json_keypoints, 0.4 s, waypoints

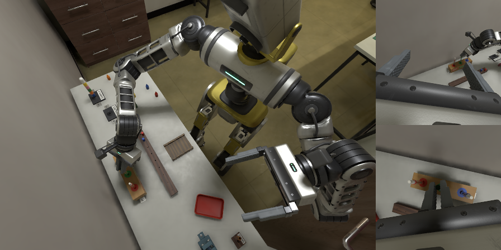R 545 -130 953, 52 9 -85, 18 -98 0, 10. L 383 189 1244, 77 -56 -31, -64 -71 -30, 110. Base. Camera 499 133 1634, -34 -27 -90, -67 74 3
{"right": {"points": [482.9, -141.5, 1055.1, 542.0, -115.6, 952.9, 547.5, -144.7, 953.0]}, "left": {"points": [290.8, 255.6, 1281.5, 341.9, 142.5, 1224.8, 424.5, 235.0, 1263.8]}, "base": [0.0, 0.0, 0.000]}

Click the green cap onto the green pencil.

{"right": {"points": [483.9, -141.6, 1052.5, 540.9, -107.6, 949.9, 549.3, -152.4, 949.9]}, "left": {"points": [290.8, 255.7, 1281.4, 341.9, 142.6, 1224.6, 424.5, 235.1, 1263.6]}}
